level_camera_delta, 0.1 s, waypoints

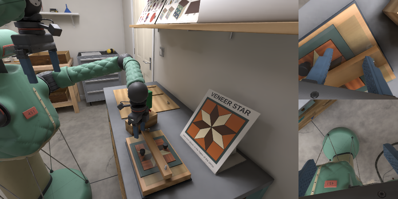R -345 143 470, 0 100 0, -2 0 -100, 110. L -45 454 545, 1 100 0, 44 0 90, 50. Camera 553, 0 45 89, 100 0 0

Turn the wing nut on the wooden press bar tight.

R500500500500500500500 L495500511500499501501
